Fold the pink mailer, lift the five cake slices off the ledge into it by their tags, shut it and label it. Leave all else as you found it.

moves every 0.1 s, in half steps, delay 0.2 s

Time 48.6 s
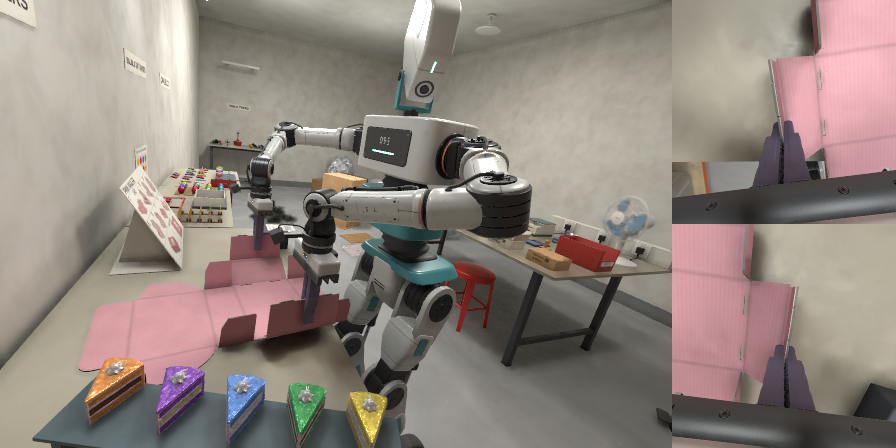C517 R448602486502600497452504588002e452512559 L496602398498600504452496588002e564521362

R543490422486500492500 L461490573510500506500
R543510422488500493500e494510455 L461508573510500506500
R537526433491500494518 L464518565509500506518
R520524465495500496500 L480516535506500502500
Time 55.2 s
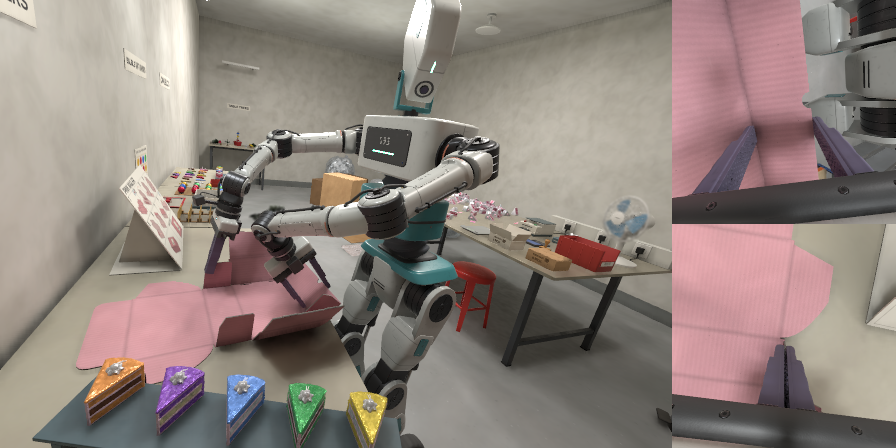C517 R421611451478597489453499588001e452519527 L500617447552581528572441538077e528537394

L507486505
L504496501499500504500
L507512503487500523500
L511524504474500544500e524472456
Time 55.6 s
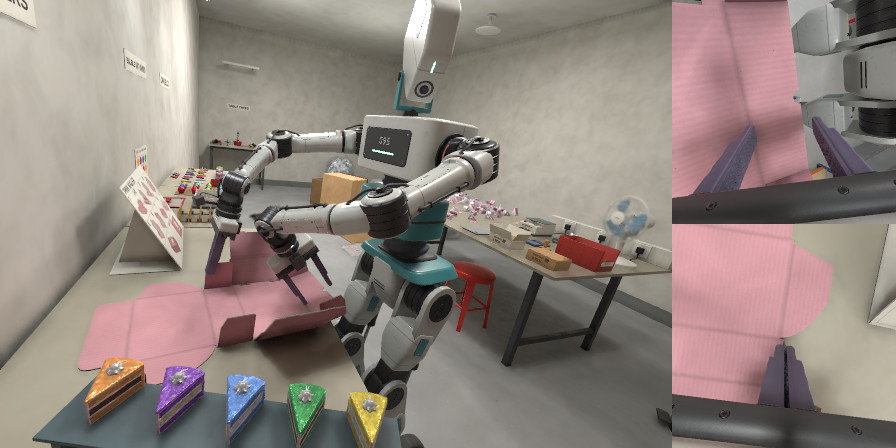C517 R422611451479597488452500588001e452519527 L502615447551582527572443539076e528536392

L511528504470500555496
L506534502467500562500
L497532501468500560494e497484497
L487516499481500538500e489486506
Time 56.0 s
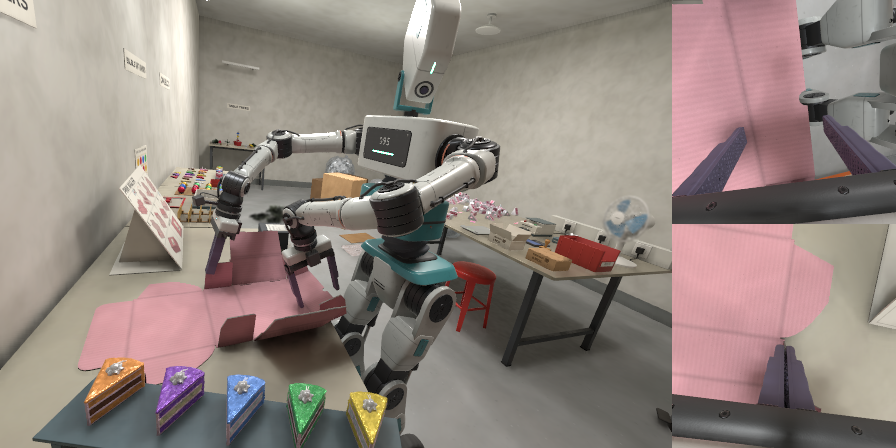C517 R422611451479597488453500588001e452520528 L503619448525596512585472545105e532531385

L483502495494500515500e495492502
L488480493499500504485e500488496
L496462494499500502463e498476493
L491456494
